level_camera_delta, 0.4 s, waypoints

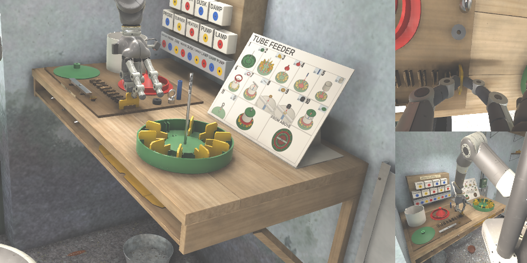R -157 527 1504, 8 99 -12, 55 -14 -82, 1, tips 0 -13 176, 30 123 158, 0 11 178, -30 122 159. Camera 1433, 4 40 92, 100 -10 0

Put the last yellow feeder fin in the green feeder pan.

R500495500500500500499t500511495i500487510m500483492r500488510
